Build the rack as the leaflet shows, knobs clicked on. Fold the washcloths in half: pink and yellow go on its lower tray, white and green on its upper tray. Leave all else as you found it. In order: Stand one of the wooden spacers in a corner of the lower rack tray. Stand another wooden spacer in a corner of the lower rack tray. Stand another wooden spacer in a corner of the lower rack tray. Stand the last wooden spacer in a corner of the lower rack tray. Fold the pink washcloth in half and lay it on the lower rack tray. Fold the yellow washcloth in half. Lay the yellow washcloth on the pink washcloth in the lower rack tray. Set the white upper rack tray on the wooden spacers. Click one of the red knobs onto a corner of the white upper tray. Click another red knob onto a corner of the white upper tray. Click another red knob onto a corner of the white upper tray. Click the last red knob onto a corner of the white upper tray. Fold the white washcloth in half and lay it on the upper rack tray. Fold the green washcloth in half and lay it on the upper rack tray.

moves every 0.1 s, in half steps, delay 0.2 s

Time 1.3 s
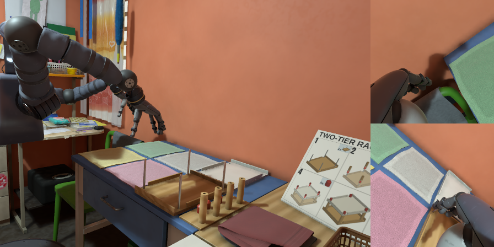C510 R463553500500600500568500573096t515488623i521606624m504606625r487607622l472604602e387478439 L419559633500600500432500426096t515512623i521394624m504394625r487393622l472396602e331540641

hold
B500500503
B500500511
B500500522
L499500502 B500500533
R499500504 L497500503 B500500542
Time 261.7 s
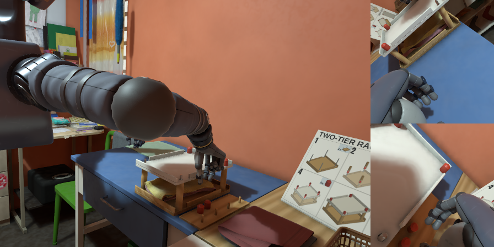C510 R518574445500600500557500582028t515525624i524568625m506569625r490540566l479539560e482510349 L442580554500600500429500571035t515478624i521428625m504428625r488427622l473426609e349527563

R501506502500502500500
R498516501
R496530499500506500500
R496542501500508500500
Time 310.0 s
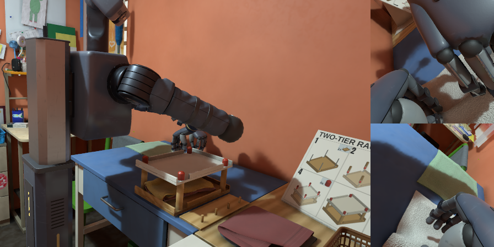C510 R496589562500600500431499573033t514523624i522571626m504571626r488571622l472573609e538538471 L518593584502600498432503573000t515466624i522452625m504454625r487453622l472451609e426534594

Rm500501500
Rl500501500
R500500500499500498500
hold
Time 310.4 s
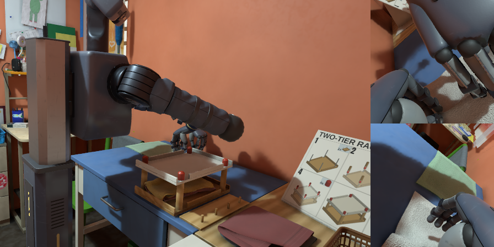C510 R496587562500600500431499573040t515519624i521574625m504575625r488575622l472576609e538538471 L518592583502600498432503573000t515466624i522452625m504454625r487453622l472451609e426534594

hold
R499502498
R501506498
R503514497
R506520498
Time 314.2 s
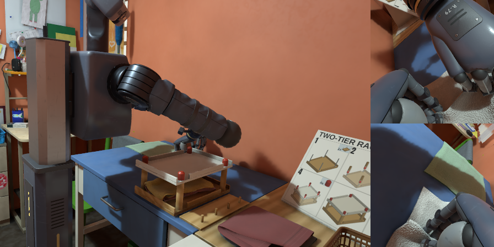C510 R498598561500600500431500573005t514531626i521551626m503550627r487548622l472550610e536543470 L518592583502600498432503573000t515466624i522452625m504454625r487453622l472451609e426534594

Rt507547475i498479488m502486492
hold
hold
hold
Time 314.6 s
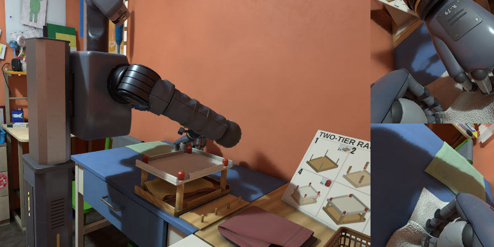C510 R498598561500600500431500573001t514535625i522551626m506551627r487549623l473550610e536543470 L518592583502600498432503573000t515466624i522452625m504454625r487453622l472451609e426534594

R498492501 L500492500
R498480499 L500486500500498500500
R498462499500498500500 L501474502502496501500
R498448499500496500500e512472505 L500464500502496501500
R496440499500496500500e514466505 L501458498502496501500
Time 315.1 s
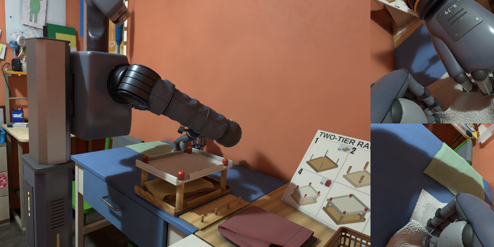C510 R498596562500600500431500572000t514536625i521552626m504551627r487549623l473550610e536542470 L518590583502600498431503572000t515466624i522452625m504454625r487453622l472451609e426533594

R496438499500496500500 L501456498
R497438497 L501452496501498502500e503466510
R499440496 L501448496e503464510
R498440494 L501446496502500501500e502472506
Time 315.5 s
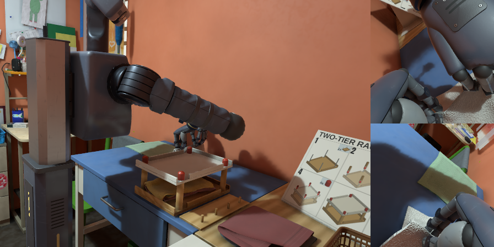C510 R497586561501600500429500571000t514536625i520552626m504551627r487549623l472550610e539536471 L518583583501600499429501570000t515466624i522452625m504454625r487453622l472451609e425529597

R500440494 L502444493e503476503
R500438494 L502442493e501474504
R500442492 L502442491e503472503
R501442489 L503440489e507468502
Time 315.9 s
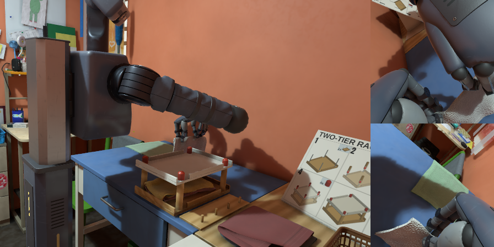C510 R497572560501600500429500570000t514536625i520552626m504551627r487549623l472550610e541529471 L519571582500600500429500570000t515466624i522452625m504454625r487453622l472451609e425522598

R502442485 L504442484498502501500e510468499
R505444478498502501500 L505444478
R506444476 L506446476
R507448471 L509448471
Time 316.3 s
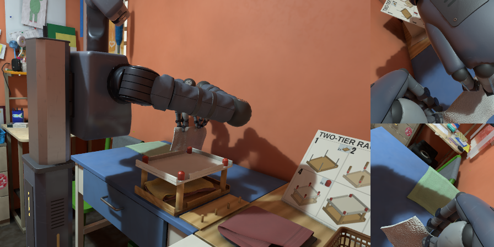C510 R498559558500600500429500570000t514536625i520552626m504551627r487549623l472550610e543523470 L519558580500600500429500570000t515466624i522452625m504454625r487453622l472451609e426515599

R510452466 L510450466
R511454462 L511454462
R510456460 L512458460
R512458458 L514458457
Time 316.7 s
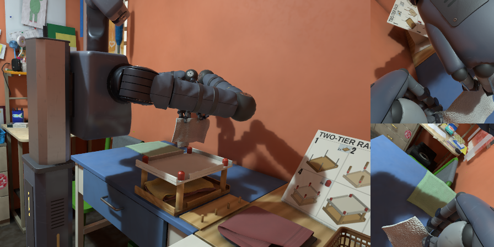C510 R499546552500600500429500571000t514536625i520552626m504551627r487549623l472550610e545518465 L521545573500600500429500571000t515466624i522452625m504454625r487453622l472451609e429510597

R514460457 L514460457
R515464455 L515464455
R516470450 L516470452e522476482
R517476448498500499500e504484451 L518476450499500498500e522478482
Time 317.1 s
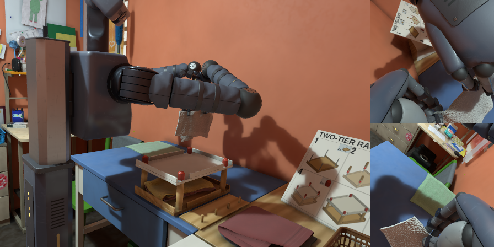C510 R502537543500600500429500571000t514536625i520552626m504551627r487549623l472550610e547514458 L524536564500600500429500571000t515466624i522452625m504454625r487453622l472451609e433505595

R519482447e501484450 L519482447e525488479
R519488447498500499500 L521488447498500499500e527492476
R521494445 L523492446498500499500e523492477
R523496444498500499500 L523496444497500497500
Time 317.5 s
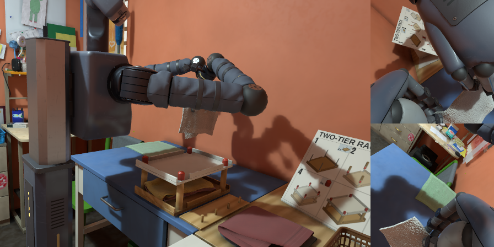C510 R506531531501600499430501571000t514536625i520552626m504551627r487549623l472550610e547511447 L528530553500600500429501571000t515466624i522452625m504454625r487453622l472451609e439501590

R523498444497500497500 L523498444
R523500444 L521500445
R523498444498500499500 L523498444497500497500
R523498444496500499500 L523500444e523488471
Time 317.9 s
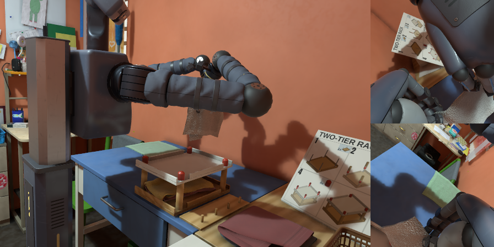C510 R511530519503600498430503571000t514536625i520552626m504551627r487549623l472550610e546510434 L533529540502600498429503571000t515466624i522452625m504454625r487453622l472451609e444500585

R521498445495500497500 L521500447499500496500e520476472
R521498445 L521498447499500496500e517466471
R521498447498500499500 L521496447498500499500e520472466
R520498449498500499500 L520498449498500499500e522486465
